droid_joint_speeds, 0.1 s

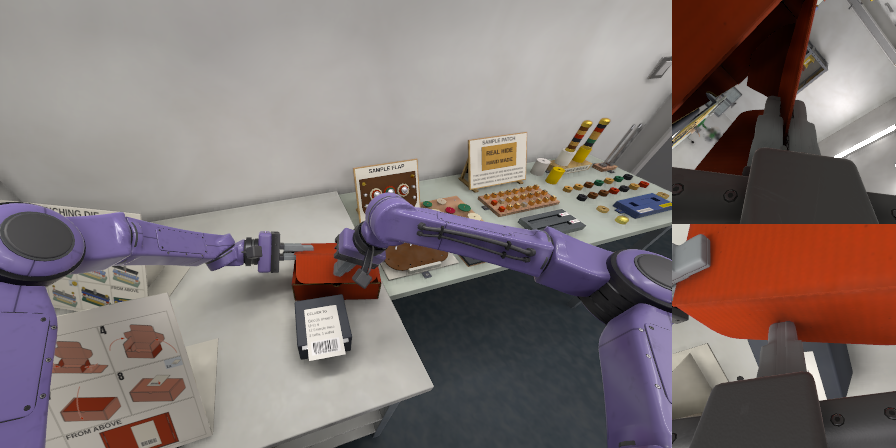R joints 93 40 89 107 -68 -74 91, 504 -24 152, 18 42 -89, 0 -90 -43, 0. L joints 116 21 19 87 86 -68 2, 577 54 133, 16 -96 -21, 60 -8 79, 8. Torso joints 728. Base. Head -2 42. Camera 132 -3 630, 74 -3 -67, -4 -100 0

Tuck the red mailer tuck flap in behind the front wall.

[-0.11, -0.12, -0.01, -0.28, -0.04, 0.06, -0.20, 1.00, 0.02, 0.01, -0.01, 0.03, 0.00, 0.00, -0.02, 1.00, -0.003, 0.000, 0.000, 0.00, 0.00, 0.00]
